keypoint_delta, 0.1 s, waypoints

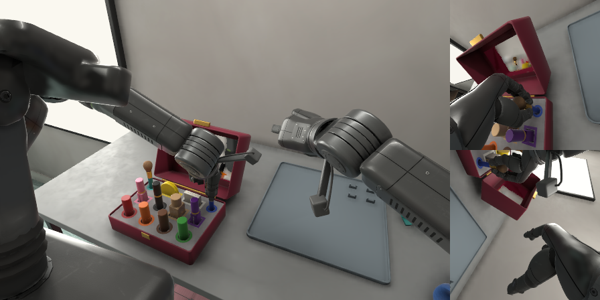R 176 299 505, 49 50 71, -83 1 56, 96, tips 15 -11 123, 23 102 126, 6 106 125, -10 40 66, -22 39 60. L -34 460 527, 2 100 2, 6 2 -100, 5, tips 15 -35 124, 24 -54 125, 6 -57 125, -10 -43 56, -22 -42 51. Base. Camera 559, 0 53 85, 100 0 0

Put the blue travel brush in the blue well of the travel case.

R500500500482500511517499488t500517501i500490500m500488500r500500500l500501500 L501501501498499503499500494t500501500i500499500m500499500r500500500l501500500 B500500500
